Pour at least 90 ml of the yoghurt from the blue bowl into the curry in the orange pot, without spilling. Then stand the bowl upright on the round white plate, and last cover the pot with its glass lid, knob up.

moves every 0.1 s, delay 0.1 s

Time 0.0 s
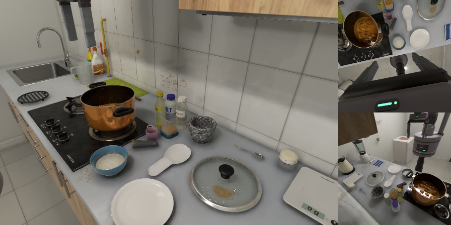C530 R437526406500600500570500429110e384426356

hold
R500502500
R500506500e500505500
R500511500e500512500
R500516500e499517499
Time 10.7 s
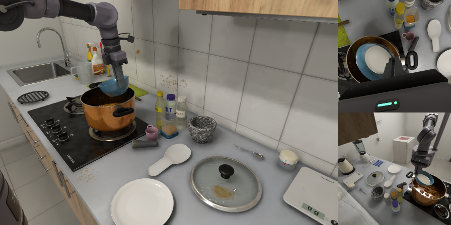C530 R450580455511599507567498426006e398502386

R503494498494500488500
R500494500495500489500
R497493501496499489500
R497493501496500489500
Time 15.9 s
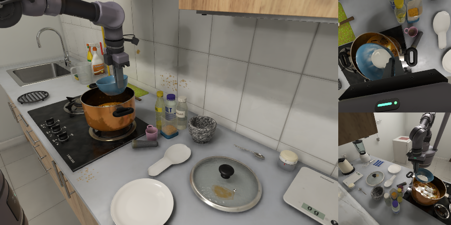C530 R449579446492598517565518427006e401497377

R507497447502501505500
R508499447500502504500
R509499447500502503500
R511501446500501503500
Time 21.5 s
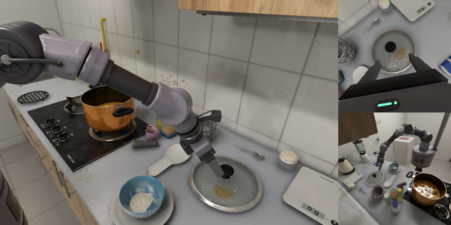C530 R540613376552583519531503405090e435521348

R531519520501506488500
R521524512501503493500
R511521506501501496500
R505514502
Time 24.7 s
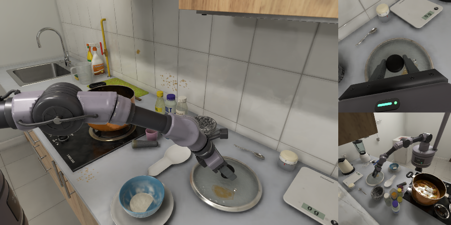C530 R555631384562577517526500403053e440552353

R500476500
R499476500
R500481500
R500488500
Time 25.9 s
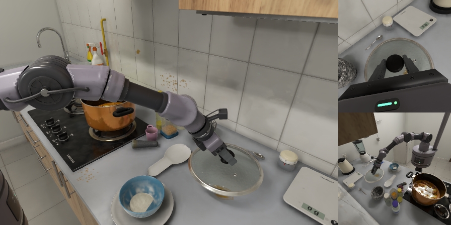C530 R552614386562577517526500403053e438536353

R478455515
R476453517
R474454519500499500500
R471456520
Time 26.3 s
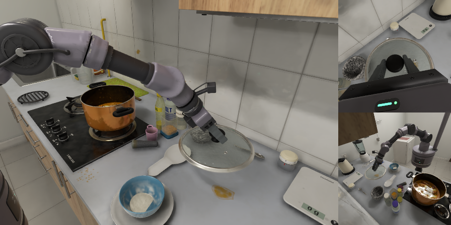C530 R542596392562576517527500404053e431518356

R468459522500499500500
R465464525500498500500
R463469527
R460474528500499501500
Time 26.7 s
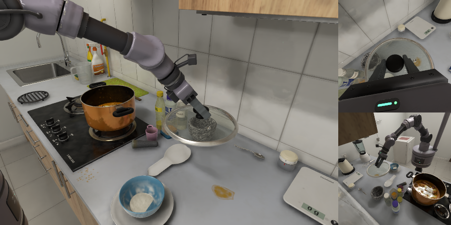C530 R528580402562576518528500404053e419502358

R458479530500498501500
R456485531
R455490532500498500500
R455496532
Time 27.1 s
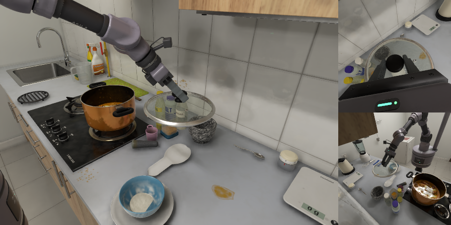C530 R508572417562576520530500405053e404490363

R455500532500498501500
R454502532500498501500
R454502532500498500500
R454502533500498500500
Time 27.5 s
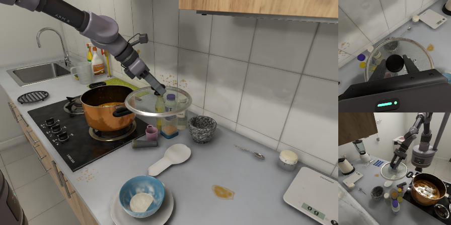C530 R491572429561576520532500405053e397487366

R454503532500498501500
R455504532500498500500
R455503532500498500500
R454502532
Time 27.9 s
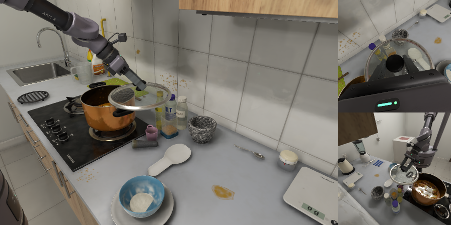C530 R469574445561576522534499406053e387485373

R455503532501498501500
R455503532501497500500
R455503532500497500500
R456503531
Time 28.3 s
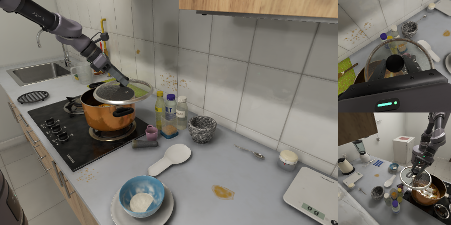C530 R450576459560576523537500407053e379487379

R458503529500498501500
R464501525
R472501520501498500500
R481500514
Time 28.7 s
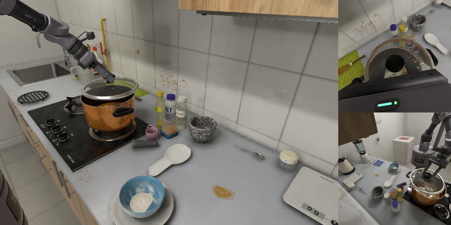C530 R434577470559577524538500408053e373490385

R488500508
hold
hold
hold
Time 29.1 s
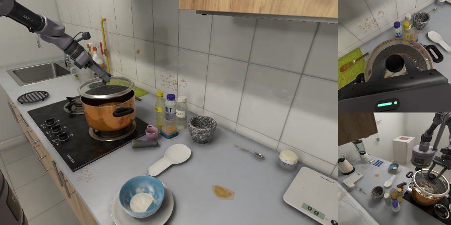C530 R431577473559577525539500408053e372490386

R499498500
R499499500
R500503500500500498500
R500508500501500497500
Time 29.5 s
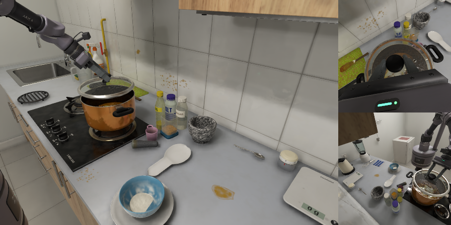C530 R431578473560576525539500408053e372491387

R499511500502500496500
R499512500502500495500
R499510499502500496500
R499506499
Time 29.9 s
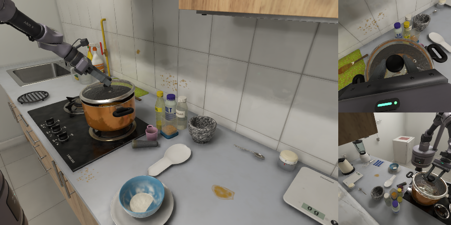C530 R431584473565571527539500408053e371492389

R496502497500500499500
R494500496
R495500498499500501500
R498502499499500503500
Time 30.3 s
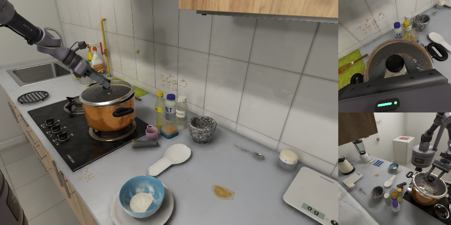C530 R430585472565571527539500408053e370492389

R500504500499500504500
R500505500498500504500
R500505500498500504500
R500504500499500503500
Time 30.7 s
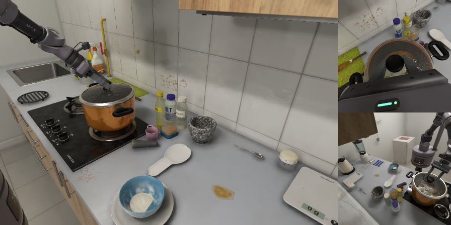C530 R431587473560576525539500408053e372493389

hold
hold
hold
hold
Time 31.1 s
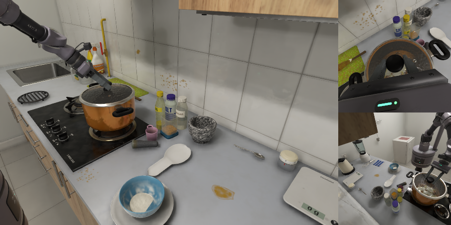C530 R431587473560576525539500408053e373494390

hold
hold
hold
hold
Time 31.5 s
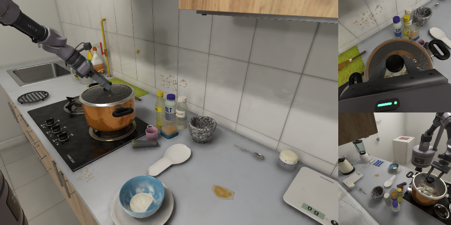C530 R431587473560576525539500408053e373494390

hold
hold
R499499500500500500500
hold
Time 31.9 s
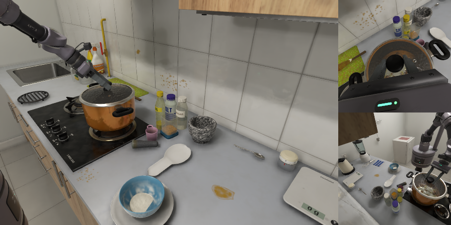C530 R431587473560576525539500408053e373494390

hold
hold
hold
hold
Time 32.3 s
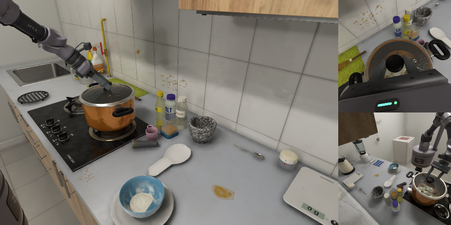C530 R431587473560576525539500408053e373494390

hold
hold
R499499500500500500532
R500500500
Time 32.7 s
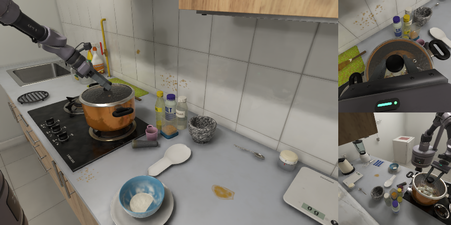C530 R431587473560576525539500408053e373494390

hold
hold
hold
hold
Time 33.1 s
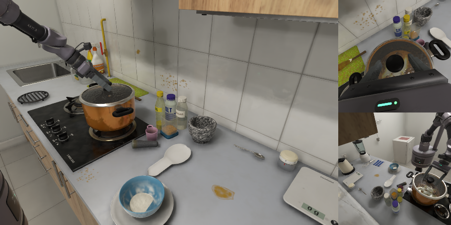C530 R431587473560576525539500408085e373494390

hold
R498497499
R494492497
R488482494
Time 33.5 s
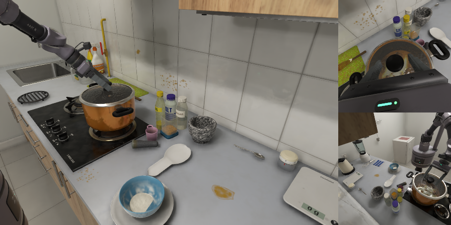C530 R430586472560576526539500408085e372492389

R482471491
R476466485499500501500
R472466478
R473472475
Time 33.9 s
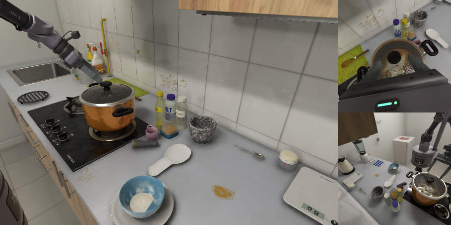C530 R420572466559577526539500408085e366483379

R476479476
R483486482
R490491488
R494496494
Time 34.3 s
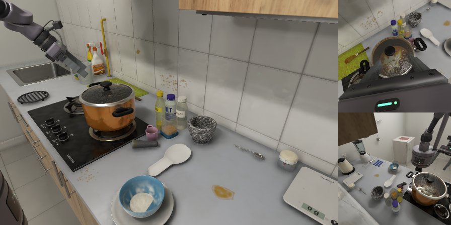C530 R412565458559577526539500408085e362478369

hold
hold
hold
hold
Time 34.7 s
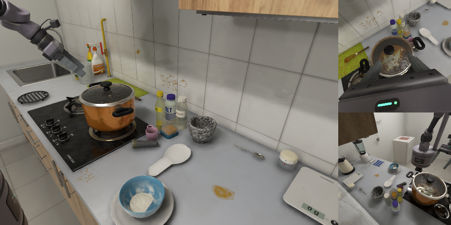C530 R411565457559577525539500408085e362478369

hold
hold
hold
hold
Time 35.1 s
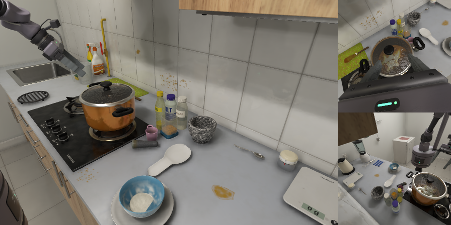C530 R411565457559577525539500408085e362478369

hold
hold
hold
hold
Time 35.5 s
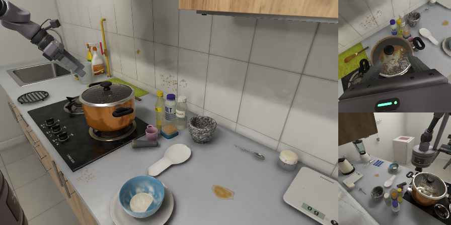C530 R411565457559577525539500408085e362478369

hold
hold
hold
hold
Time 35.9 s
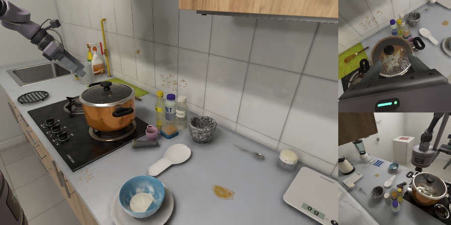C530 R411565457559577525539500408085e362478369

done
